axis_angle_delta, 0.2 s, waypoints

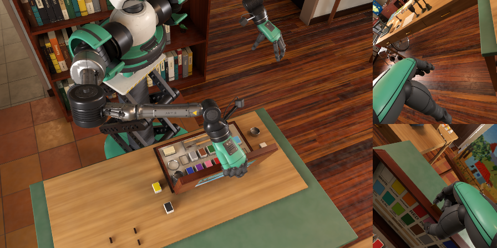R 623 -240 178, -4 2 -100, 97 -25 -4, 27, tips 15 18 124, 15 76 125, 6 44 74, -10 40 66, -21 39 60. L 449 342 148, 1 0 -100, -100 -1 -1, 96, tips 15 12 123, 21 -106 124, 4 -106 125, -13 -107 122, -28 -104 102. Base. Camera 813 -750 1075, -35 50 -79, 81 58 0

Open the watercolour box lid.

right position: 2.1 -1.3 -1.8; rotation: -0.47 -0.88 -0.01 2.0; gripper: 2.7; thumb: 0.0 0.0 0.0; index: 0.0 -0.1 0.0; middle: 0.0 -0.1 0.0; ring: 0.0 0.0 0.0; little: 0.0 0.0 -0.1
left position: 0.0 0.0 0.0
